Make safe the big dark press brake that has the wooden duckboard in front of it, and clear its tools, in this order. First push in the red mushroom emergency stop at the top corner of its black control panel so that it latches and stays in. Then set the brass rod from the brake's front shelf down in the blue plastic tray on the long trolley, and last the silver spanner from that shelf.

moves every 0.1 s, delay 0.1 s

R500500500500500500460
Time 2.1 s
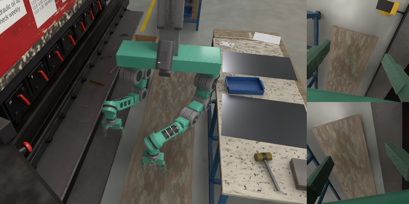C541 R435820534500600500401500515104e472792613 L499820468500600500401500515104e553782541

R493500494500499503460
R482500485499497507460
R469499473498496511500
R460496463498495515500
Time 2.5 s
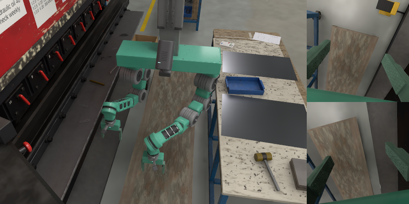C541 R428820528492600499401492511099e469795607 L499820468500600500401500515104e553782541

R457492457497494516460
R459488455496494516460
R461483454495494517460
R463479453494494516460
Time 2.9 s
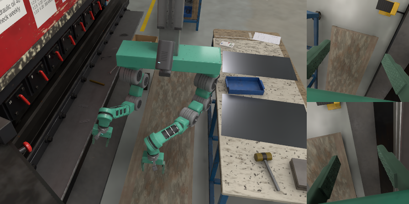C541 R412815510470595493405470504064e462800591 L499820468500600500401500515104e553782541

R466476453493494515460e487502468
R468473453493495515460e489498471
R471470452492495515460e489496470
R475467453492494514463e490498470 Le500500500
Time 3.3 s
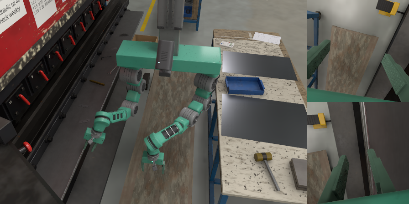C541 R399805490452586481412452501028e457800578 L499820468500600500401500515104e553782541

R477464453492494514500
R479462454491495513500
R482459454491495513500
R485458455491494513500
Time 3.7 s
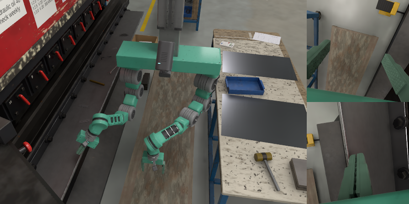C541 R390790471440573468422437502000e453797565 L499820468500600500401500515104e553782541

R488455456490494512500
R490454458490494512500
R492452460490494511500
R495451461490494511500
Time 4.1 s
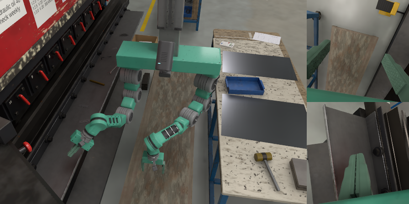C541 R386771454432558455433426505000e451792554 L499820468500600500401500515104e553782541

R497448462489494511500
R500448464489494511500
R502447466489494510500
R504446467489494510500
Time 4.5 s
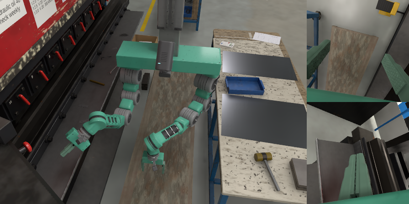C541 R386750439429540442444418511000e450786545 L499820468500600500401500515104e553782541

R506445469489493509500
R508444471489493509500
R510444475489493509500
R513443476488493509500
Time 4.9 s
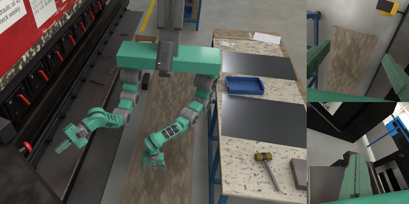C541 R389727427431522431453414520000e449779537 L499820468500600500401500515104e553782541

R515443478488493509500
R516442481489493509500
R517442484489493508500
R519443486489493508500
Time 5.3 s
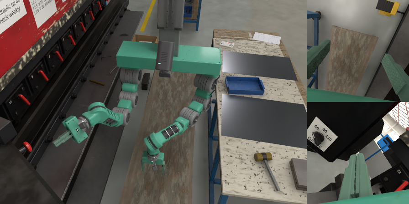C541 R395703419437502423461413530000e449771532 L499820468500600500401500515104e553782541

R519443486488492508500
R517443484488492508500
R508455481491494506500
R497471478495497503500
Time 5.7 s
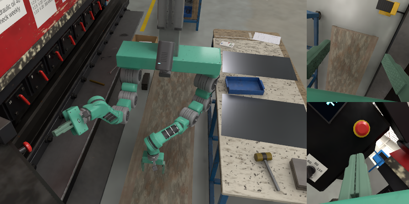C541 R402681413445484418466414539000e449762526 L499820468500600500401500515104e553782541

R492488482
R494496491
hold
hold
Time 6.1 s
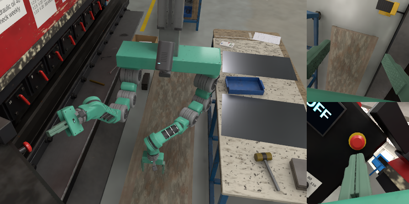C541 R399678408446482418467415540000e448757524 L499820468500600500401500515104e553782541

hold
R495496490
R490493479
R485491471
